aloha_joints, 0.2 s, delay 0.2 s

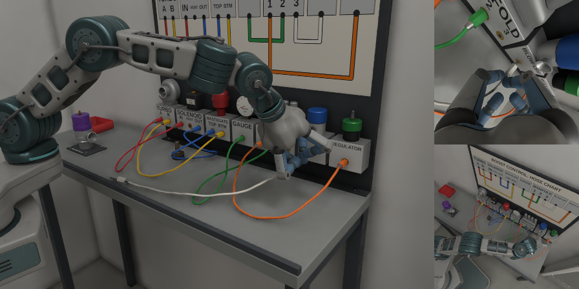R joints -30 83 46 65 -32 39 48, 672 -294 90, 57 -6 -82, 21 -95 21, 19, tips 0 -18 161, 0 0 150, 0 20 124, -21 0 124. Torso joints 556. Base. Camera 63 -770 431, 57 74 -36, 78 -63 -5
[-0.528, 1.456, 0.809, 1.139, -0.566, 0.673, 0.832, 0.12, 0.000, -0.018, 0.161, 0.000, 0.000, 0.150, 0.000, 0.020, 0.124, -0.021, 0.000, 0.124, 0.556, 0.000, 0.000, 0.000]

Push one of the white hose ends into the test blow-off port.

[-0.521, 1.440, 0.811, 1.130, -0.562, 0.676, 0.841, 0.03, 0.000, 0.007, 0.146, 0.005, 0.000, 0.153, 0.000, 0.021, 0.125, -0.020, 0.000, 0.124, 0.556, 0.000, 0.000, 0.000]
